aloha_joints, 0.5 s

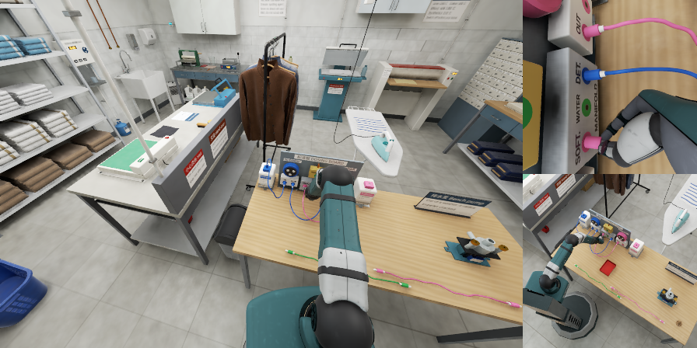R joints 15 68 83 -7 136, 740 -167 887, 90 19 -38, -24 -51 -83, 0, tips 12 40 123, 16 56 125, 6 45 64. Torso joints 769. Base. Camera 20 168 1726, 72 -5 -69, -7 -100 0
[0.258, 1.188, 1.445, -0.130, 2.374, 0.00, 0.012, 0.040, 0.123, 0.016, 0.056, 0.125, 0.006, 0.045, 0.064, 0.769, 0.000, 0.000, 0.000]

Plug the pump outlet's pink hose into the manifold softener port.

[0.260, 1.180, 1.476, -0.170, 2.373, 0.00, 0.016, 0.044, 0.122, 0.017, 0.050, 0.123, 0.006, 0.045, 0.063, 0.769, 0.000, 0.000, 0.000]
